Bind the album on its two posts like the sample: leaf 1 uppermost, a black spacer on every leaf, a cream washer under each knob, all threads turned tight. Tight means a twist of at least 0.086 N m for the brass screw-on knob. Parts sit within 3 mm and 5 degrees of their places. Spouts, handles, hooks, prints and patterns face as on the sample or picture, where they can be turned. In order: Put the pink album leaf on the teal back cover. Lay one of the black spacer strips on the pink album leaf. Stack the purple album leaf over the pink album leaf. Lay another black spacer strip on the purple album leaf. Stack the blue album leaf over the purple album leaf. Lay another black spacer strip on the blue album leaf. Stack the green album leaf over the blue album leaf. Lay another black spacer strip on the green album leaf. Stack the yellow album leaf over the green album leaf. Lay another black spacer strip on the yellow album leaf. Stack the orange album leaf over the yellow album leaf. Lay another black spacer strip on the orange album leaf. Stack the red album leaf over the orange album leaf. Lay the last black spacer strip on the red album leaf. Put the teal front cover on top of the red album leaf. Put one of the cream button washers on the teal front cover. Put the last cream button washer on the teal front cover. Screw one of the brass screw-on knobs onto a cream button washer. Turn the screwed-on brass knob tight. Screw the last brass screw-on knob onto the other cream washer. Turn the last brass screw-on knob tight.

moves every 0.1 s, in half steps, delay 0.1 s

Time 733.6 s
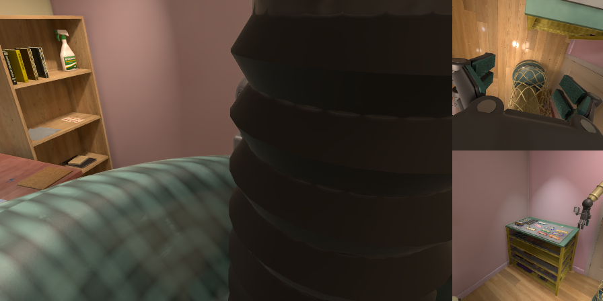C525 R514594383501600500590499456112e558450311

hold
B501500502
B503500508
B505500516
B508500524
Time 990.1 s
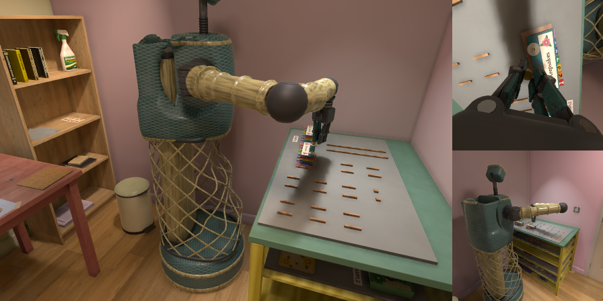C525 R603625539500600500436500577016e539554437

R479522485
R493514496
R498506500500500500500
R500500502
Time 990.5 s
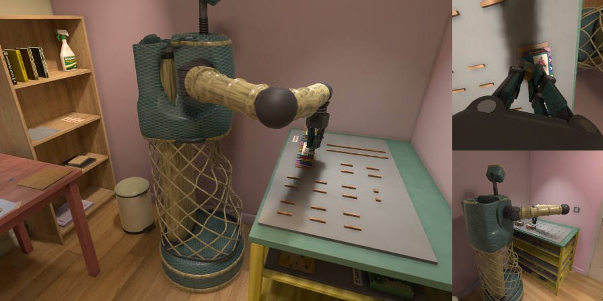C525 R598629534500600500433500574016e533556433

hold
hold
hold
hold
hold
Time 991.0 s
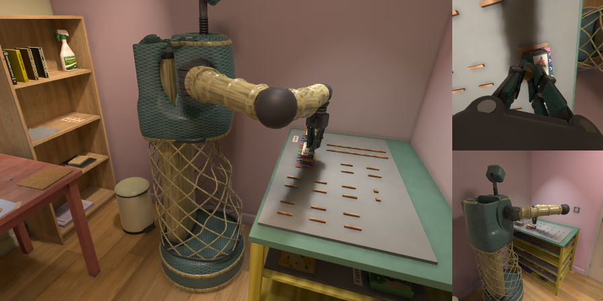C525 R597629534500600500433500574016e533556433

R500502500
R500504500
R500506502
R500508502
R500510502
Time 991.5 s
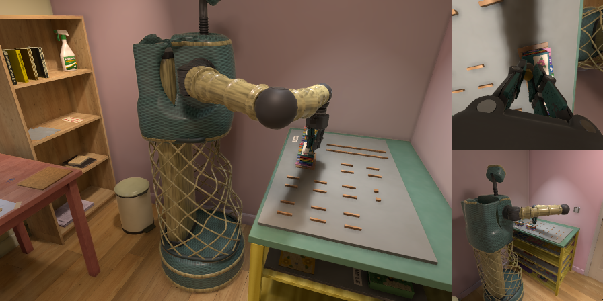C525 R597630534500600500433500574016e533556433

R500508500
R500508500
R500508500
hold
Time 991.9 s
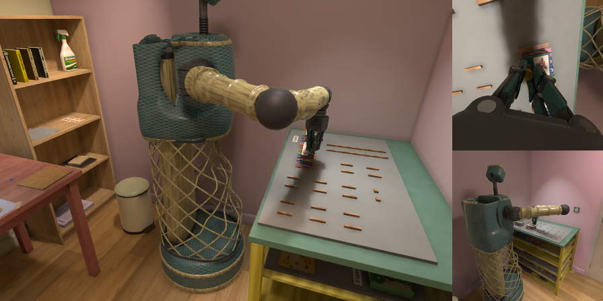C525 R597632534500600500433500574016e533557433

hold
R501502502500518500500
R501502502500540500500
R500502500500568500500
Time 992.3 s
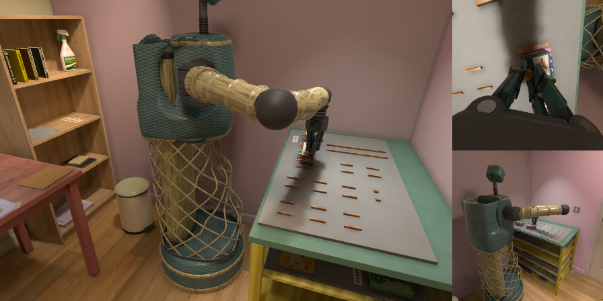C525 R597632534500600500436500577016e534557433

R500502500500590500500e497518497
R500502500500602500500
R500502502500604500500e500514498
R500502502500602500500
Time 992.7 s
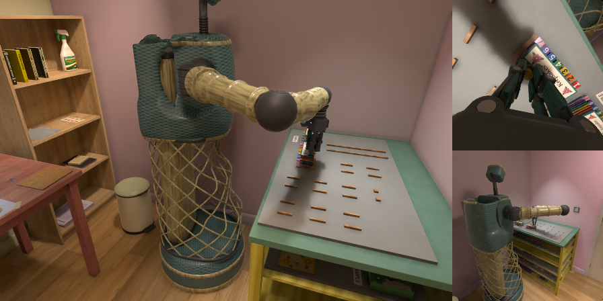C525 R597632534500600500493500600016e533558433

R500502502500602500500e499508498
R500502502500604500500
R500502500500604500500e499508498
R500502500500602500500e496510499
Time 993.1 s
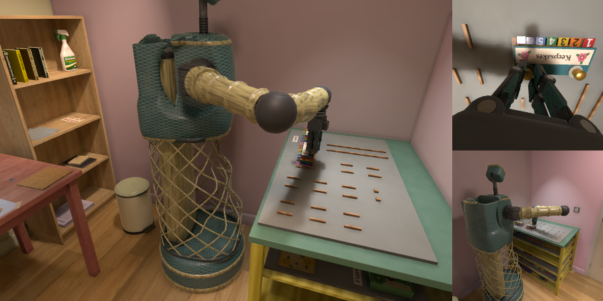C525 R597632534500600500564500577016e533559433

R500502500500602498500e496508499
R500502500500604498500e498508500
R500502500500604500500
R500502500500602500500
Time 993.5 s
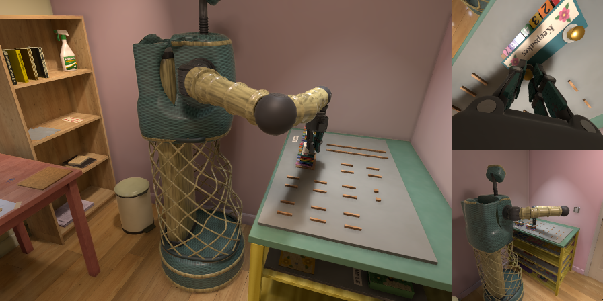C525 R597632534500600500598500520016e533561433

R500502502500602500500e498510500
R500502502500604500500e500518500
R500502500502604500500e500514502
R500502500502602500500
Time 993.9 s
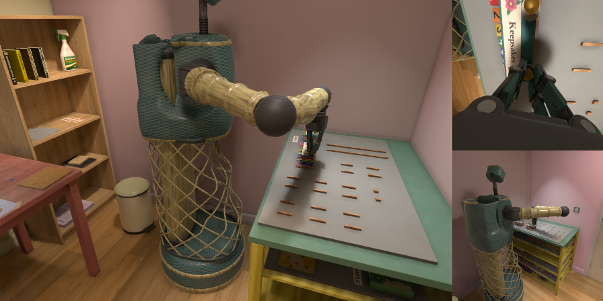C525 R597632534500600499578500438016e533562433

R500502500500602498500e500508502
R500502500500604500500
R500504500500604500500e501510502
R500504500500602500500
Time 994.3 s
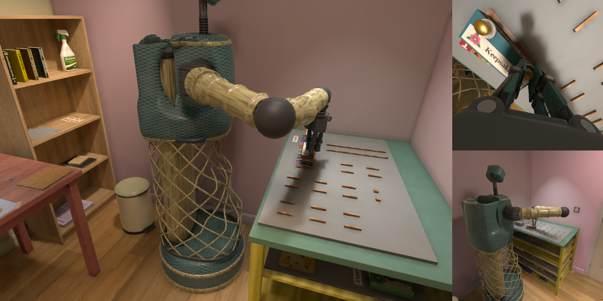C525 R597633534500600500523500403016e533563433

R500504500500602500500e497512497
R500504500502604500500
R500504500502604500500e500512502
R500504500500604500500
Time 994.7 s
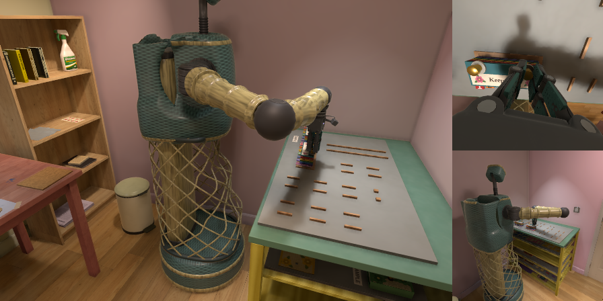C525 R597633534500600500440500420016e533564433

R500504500500602500500e498512500
R500504500500602500500
R500504500500598500500e498512500
R500504500500592500500
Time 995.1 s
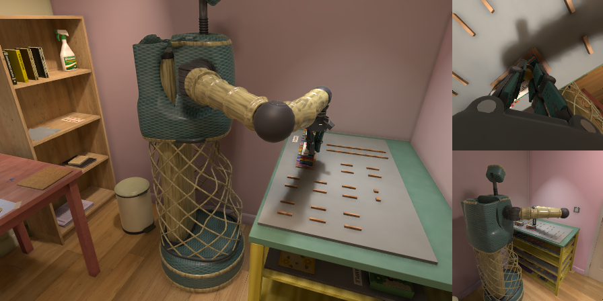C525 R597633534500600500401500484016e532566433

R500504500500562500500
R500504500500526500500
hold
hold
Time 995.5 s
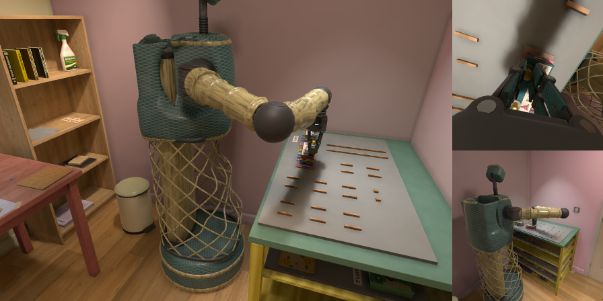C525 R597633534500600500404500529016e532566433

R500500500500500500500
hold
hold
hold
R500500500500500500500
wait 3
R500502500500480500511
R500502502500458500500
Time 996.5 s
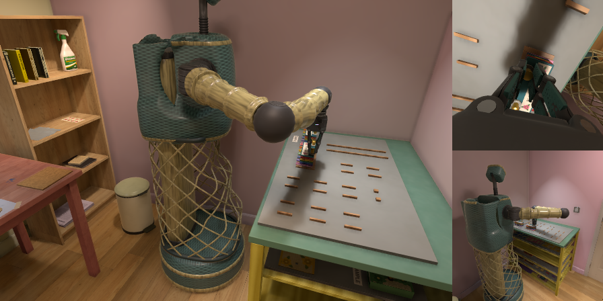C525 R597633534500600500405500531016e532566433

R500502502500432500500e500502500
R500500502500410500500
R500500500500400500500e500496500
R500500500500398500500
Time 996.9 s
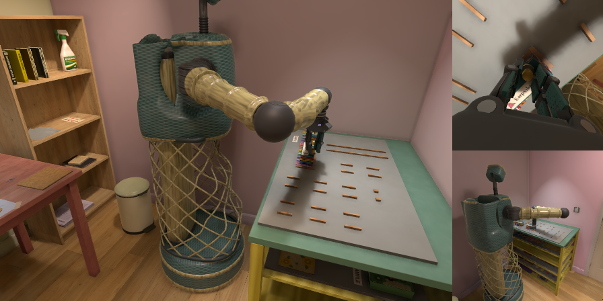C525 R597633534500600500401500483027e533565433

R500500500500400500500e500496500
R501498502500400500500
R500498502500398500500e503496503
R500498500498398500500
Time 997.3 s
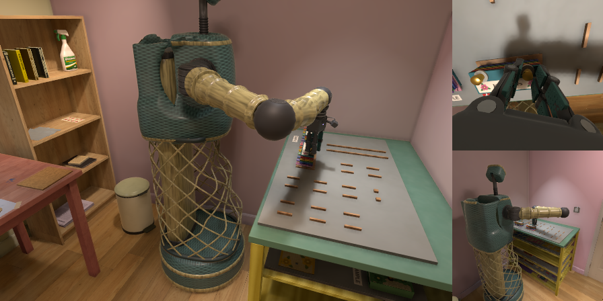C525 R597633534499600500440500420027e533564433

R500500500498400500500e502494500
R500500502500400500500e500500500
R500500502500398500500
R500500500500398500500e500492500
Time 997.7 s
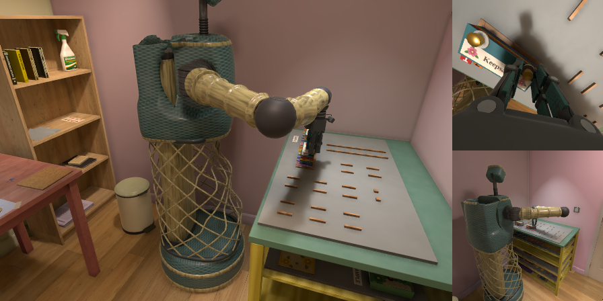C525 R597633534500600500511500401027e533563433

R500500502500400500500
R502498500500400500500e500496500
R500498500500398500500e500496500
R498502500500398500500e500496500
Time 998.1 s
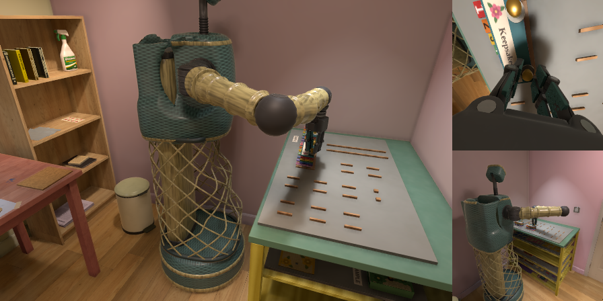C525 R598633534500600500576500435027e533561433

R500498500500400500500e498498500
R500498502500400500500
R500500502500398500500e502494500
R500500502500398500500
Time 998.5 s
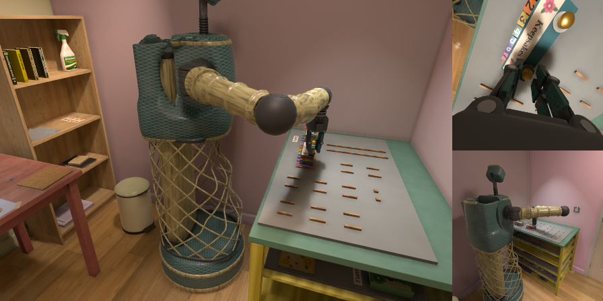C525 R597633534500600500600500505027e533560433

R502498500500400498500e500498500
R500498500500400498500
R498500501500398500500e500496500
R500498502498398500500e503498503
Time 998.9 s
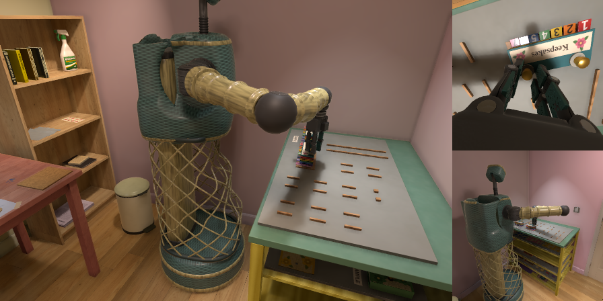C525 R597633534500600500569500573027e533559433

R500500502498400500500
R500500500500400500500e501496502
R500498500500398500500
R500500500500398500500e500496500
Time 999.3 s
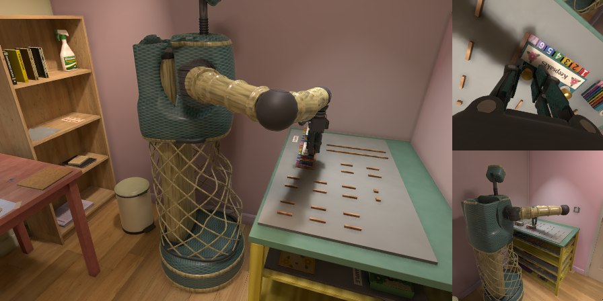C525 R597633534500600500500500600027e533558433

R500500502500402500500e500498500
R500500502500406500500e500500500
R500500500500426500500
R500498500500464500500
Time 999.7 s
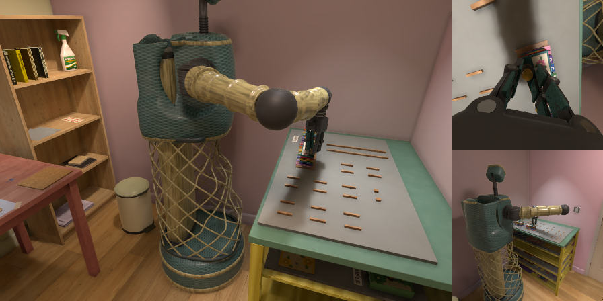C525 R597633534500600500433500574027e533557433

R500498502500490500500
hold
R500500500
R500500500500510500480
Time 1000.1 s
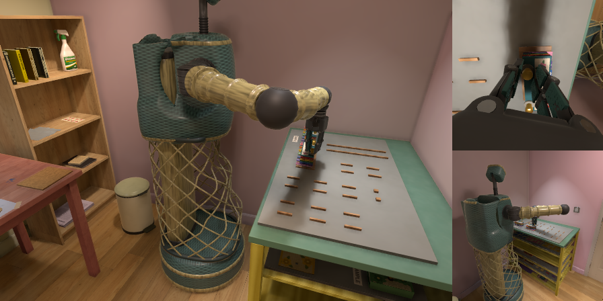C525 R597633534500600500421500562027e533556433

R500500500500526500500e501506502
R500500502500550500500
R500500502500578500500e500506500
R500500502500594500500e500508500
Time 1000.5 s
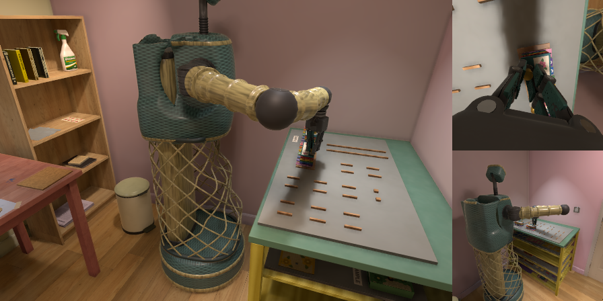C525 R597633534500600500435500576016e533557433

R500500502500600500500e500510500
R500500502500602500500
R500500502500602500500e499504498
R500500502500600500500
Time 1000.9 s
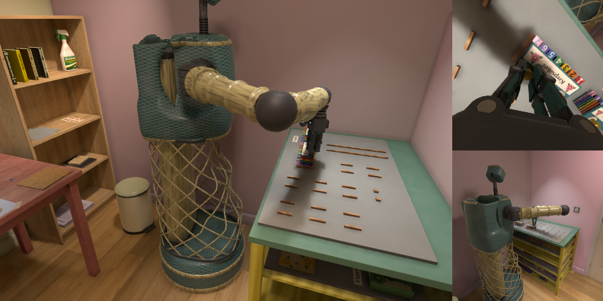C525 R597633534500600500503500600016e533558433

R500500500500600500500e500510500
R500500500500602500500
R500500500500602500500e500506500
R501500502500602500500
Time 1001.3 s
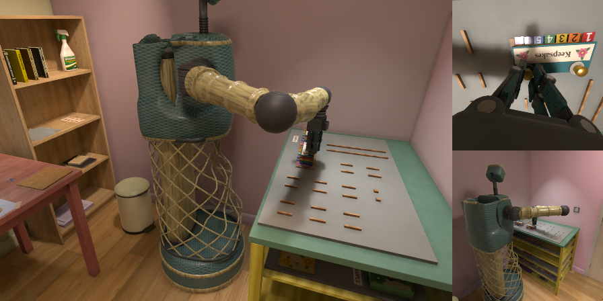C525 R597633534500600500571500571016e533559433

R501500502500602498500e499508498
R500500502500600498500
R500500500502600500500
R500500500502602500500
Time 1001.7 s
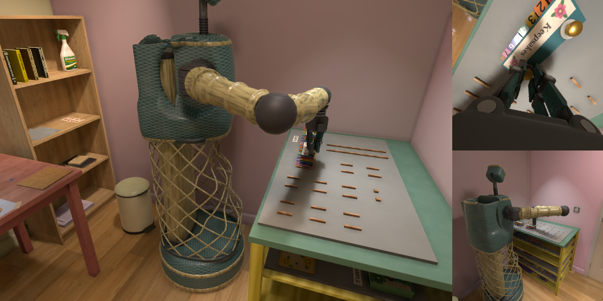C525 R597633534500600500600500503016e533560433

R500500500500602500500
R500500500500600500500
R500500500500600500500
R500500500500602500500
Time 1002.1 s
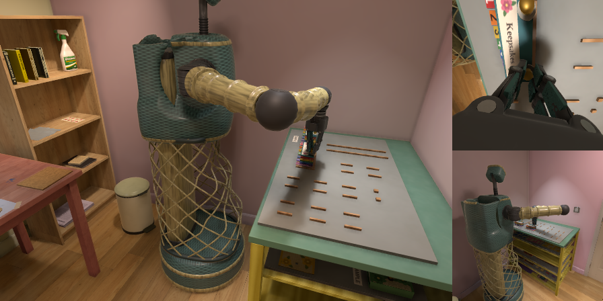C525 R597633534500600500575500434016e533557433

R500500500500602500500
R500500500500602500500
R500502500500602500500
R500502500500600500500
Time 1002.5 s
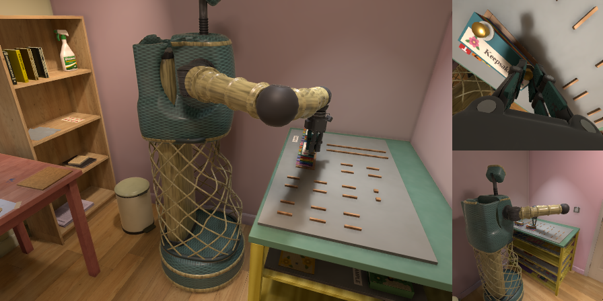C525 R597633534500600500508500400016e534554433

R500502500500600500500
R500502500502602500500
R500502500502602500500
R500502500500600500500
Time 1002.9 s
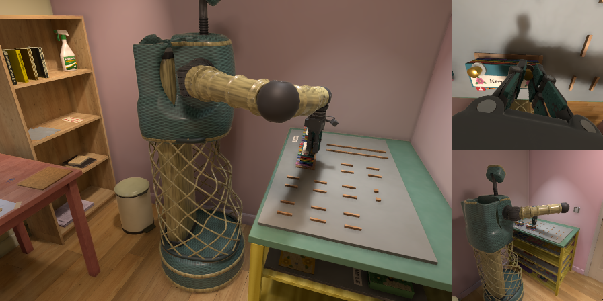C525 R597633534500600500445499416016e534551434

R500502500500600500500
R500502500500602500500
R500502500500598500500
R500502500500590500500
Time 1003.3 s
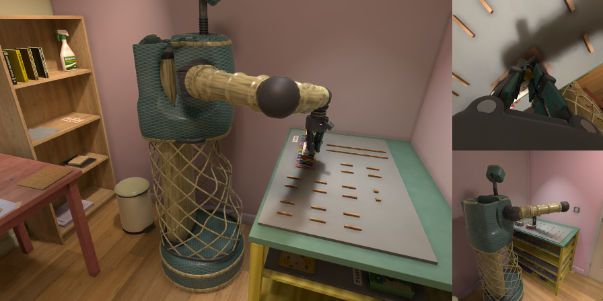C525 R597633534500600500401500486016e534549434

R500502500500560500500
R500502500500524500500
hold
hold
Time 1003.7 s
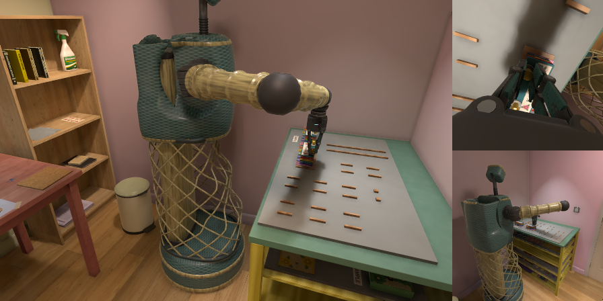C525 R597633534500600500405500530016e535547435

R500500500500500500500
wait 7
R500500500500480500511
R500500500500458500500
R500500500500432500500e500500500
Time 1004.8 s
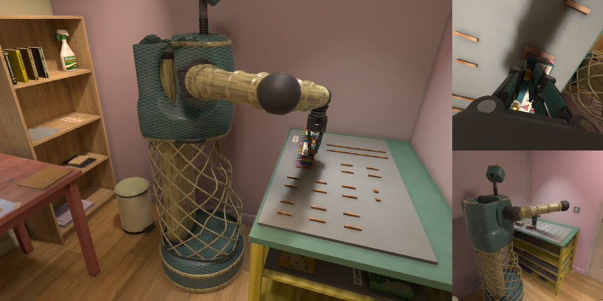C525 R597633534500600500403500526016e535546435

R500500502500410500500
R500500502500400500500e499502498
R501500502498398500500
R500500500498398500500e499500498
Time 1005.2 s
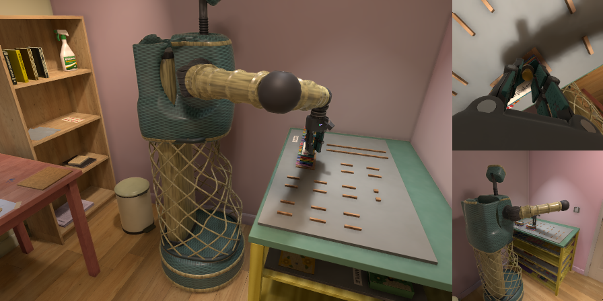C525 R597633534500600500406500465027e535546435

R500498500500400500500
R498500501500400500500e497502497
R500500502500398500500
R500500502500398500500e500500500
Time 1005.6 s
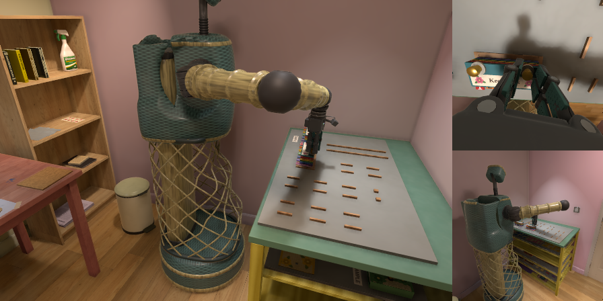C525 R597633534500600500456500410027e535546435

R502498500500398500500
R500500500500400500500e500502500
R500500500498400500500
R500500502498398500500e502502500
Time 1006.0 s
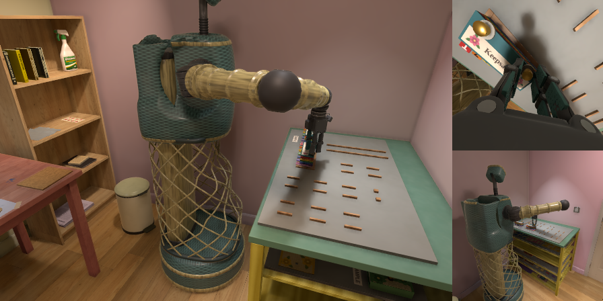C525 R597633534500600500530500405027e535545435

R500498502500398500500
R500500500500398500500e497500497
R500500500500398500500
R500500502500400500500e499502498
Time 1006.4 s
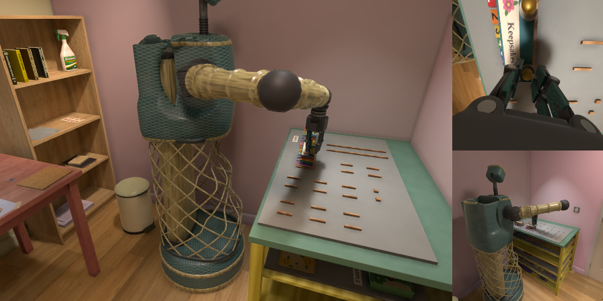C525 R597633534500600500587500452027e535545435

R500498502500400500500
R500500500500398500500e500500500
R500500500500398500500e500502500
R500500502500400498500
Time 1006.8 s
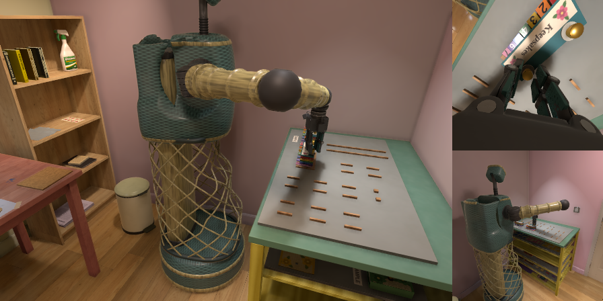C525 R597633534500600500597500525027e535545435

R500498502500400498500e498498500
R500498500498398500500e499502498
R500498500498398500500
R500500502500398500500e500498500
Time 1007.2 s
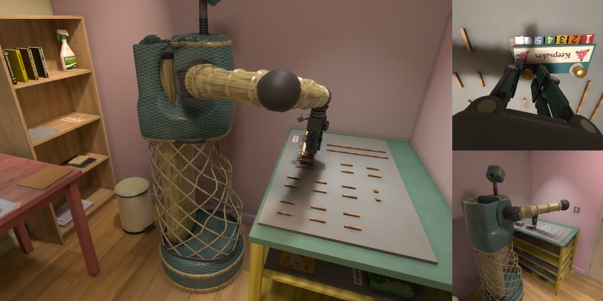C525 R597633534500600501561500579027e535545435

R500500502500398500500e499502498
R500500500500400500500e500502500
R500498500500400500500e500502500
R500498502500400500500
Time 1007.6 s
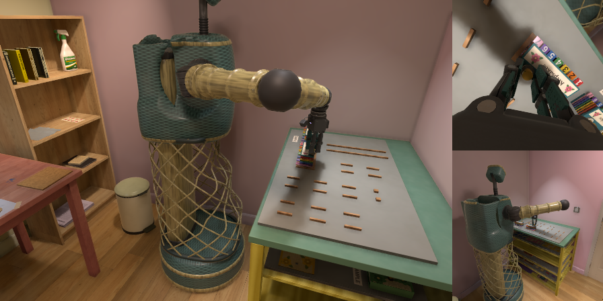C525 R597633534500600500480500598027e535545435

R500500502498406500500e502498500
R500500500498426500500
R500500500500462500500
hold
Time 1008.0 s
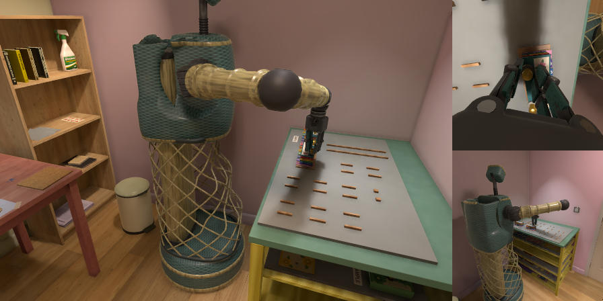C525 R597633534500600500424500565027e535544435

hold
hold
R501498502500518500480
R501498502500542500500e499504498
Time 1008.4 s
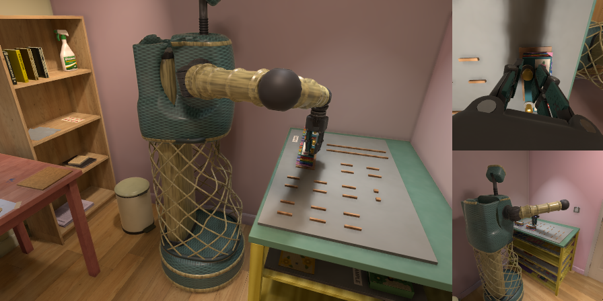C525 R597633534500600500422500562027e535544435

R500500500500568500500
R500500500500588500500e500500500
R500500500500600500500e499504498
R500500500500602500500
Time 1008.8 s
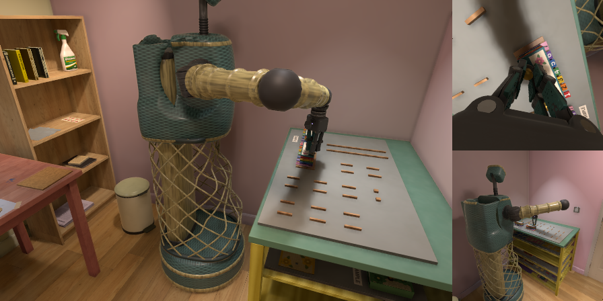C525 R597633534500600500466500594016e535544435

R500500500500602500500e500502500
R500500500500602500500
R500500500500600500500e500502500
R500500500500600500500
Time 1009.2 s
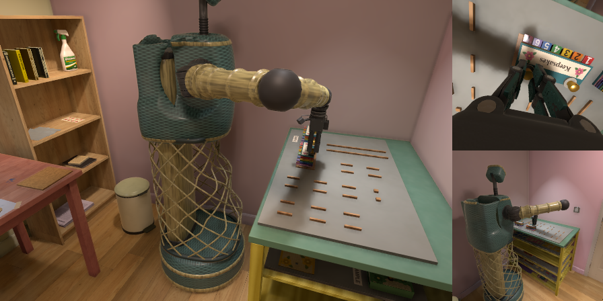C525 R597633534500600500540500592016e535544435

R500500500500602500500e499504498
R500500500500602500500
R500500500500602500500e500504500
R500500502500602500500
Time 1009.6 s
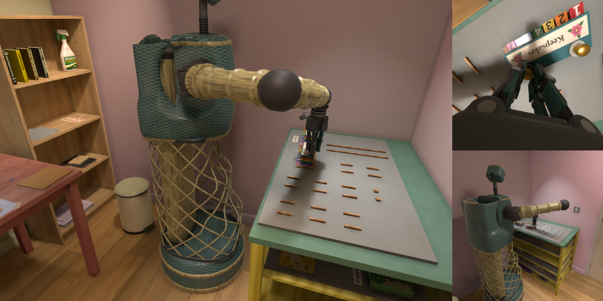C525 R597633534500600500592500539016e535545435

R500500500500600500500e500504500
R500500500500600500500
R500500500500602500500e499504498
R500500500500602500500
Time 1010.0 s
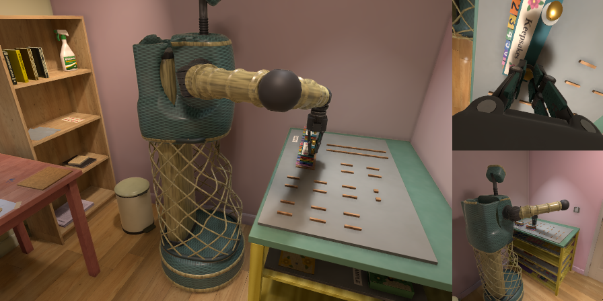C525 R597633534500600500594500465016e535545435

R500500500500602500500e500504500
R500500500500600498500
R500500500500600498500e497504497
R500500500500602500500
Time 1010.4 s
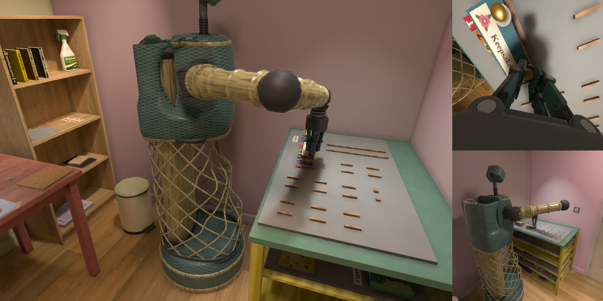C525 R597633534500600500544500410016e535545435

R502500500502602500500e500504500
R500500500502602500500
R500500502500602500500e499502498
R500500502500600500500e499506498
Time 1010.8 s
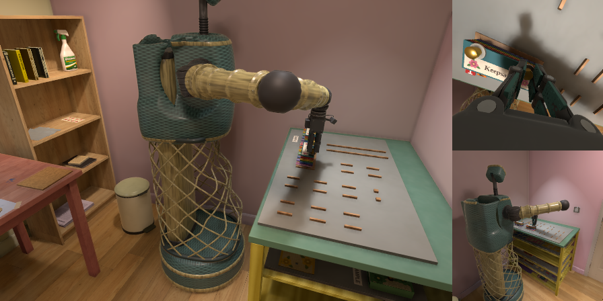C525 R597633534500600500470500405016e535545435

R500500500500600500500
R500500500500602500500e500502500
R500500500500602500500
R500502500500602500500e499504498
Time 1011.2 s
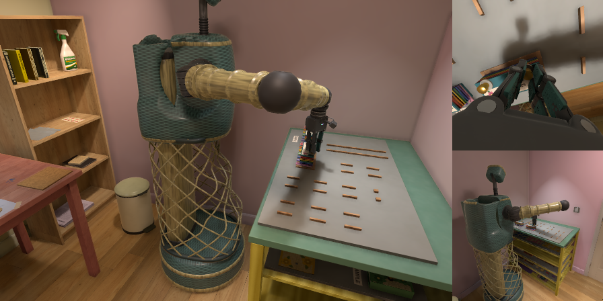C525 R597633534500600500412500452016e535546435

R502502500500598500500
R500500502500594500500e497506495
R500500502500574500500
R500500500500538500500
